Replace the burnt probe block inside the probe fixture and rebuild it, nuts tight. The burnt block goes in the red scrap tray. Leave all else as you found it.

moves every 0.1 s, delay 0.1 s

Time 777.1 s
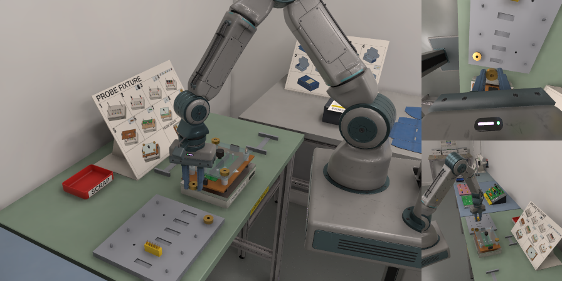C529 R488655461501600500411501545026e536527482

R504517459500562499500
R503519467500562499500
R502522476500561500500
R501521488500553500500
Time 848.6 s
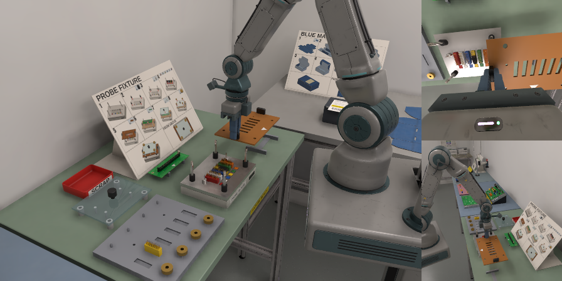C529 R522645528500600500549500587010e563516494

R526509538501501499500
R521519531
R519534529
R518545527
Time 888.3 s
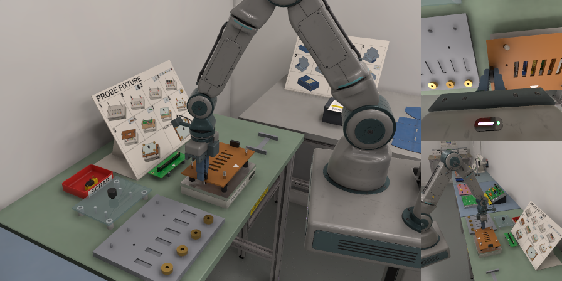C529 R493658486500600500548500588010e539524477

R500502500
R499500497
R498499498
R498499501
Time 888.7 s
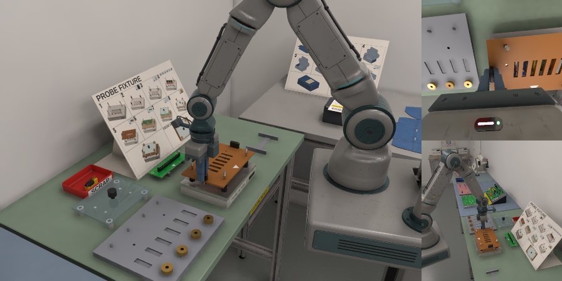C529 R493659486500600500548500588010e538525477

R501499501
R504499500
R503499500
R500499500
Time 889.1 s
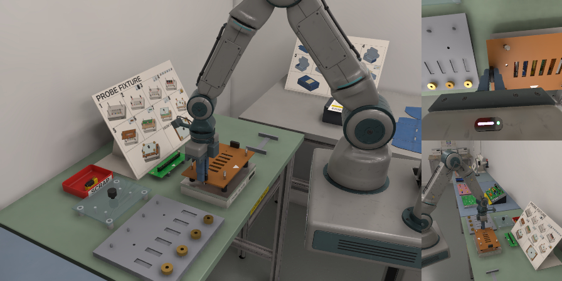C529 R493659486500600500548500588010e538525477

hold
hold
hold
R500494501
R500490500
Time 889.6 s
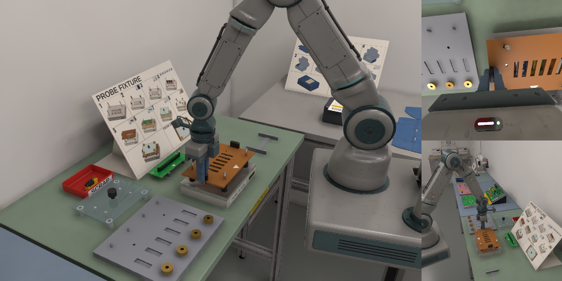C529 R493659486500600500548500588010e538525477

R500487500
R500487500
R500487500
R500487500
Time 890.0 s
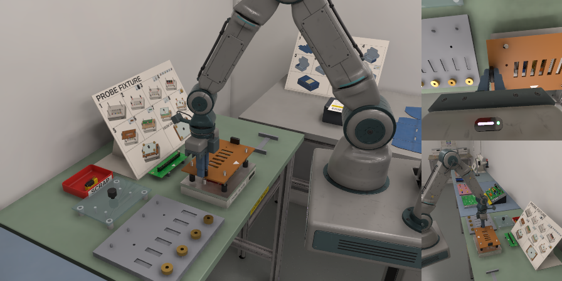C529 R493654486500600500548500588010e541523477

R500488500
R500489501
R500493501
hold
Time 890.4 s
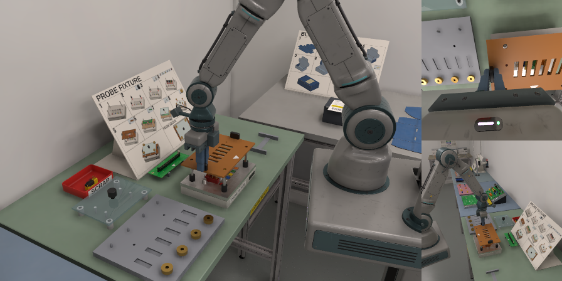C529 R493650486500600500548500588010e545520476

R500499500
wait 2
R500501501
R500504501
R500505501
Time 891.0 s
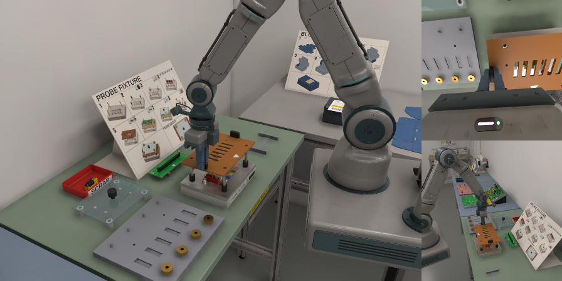C529 R493649486500600500548500588010e545520476

R501505500
R500505500
R500505500
R500505501
